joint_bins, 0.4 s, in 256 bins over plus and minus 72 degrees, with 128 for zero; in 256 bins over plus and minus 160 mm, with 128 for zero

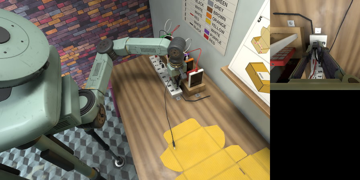R joints -67 102 82 107 78 96 48, 685 108 81, -1 3 -100, -100 -1 1, 14. Torso joints 596. Base. Camera 426 -462 798, 3 66 -75, 94 -28 -20

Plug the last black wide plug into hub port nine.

129 127 130 128 129 127 127 11 128 128 128 128
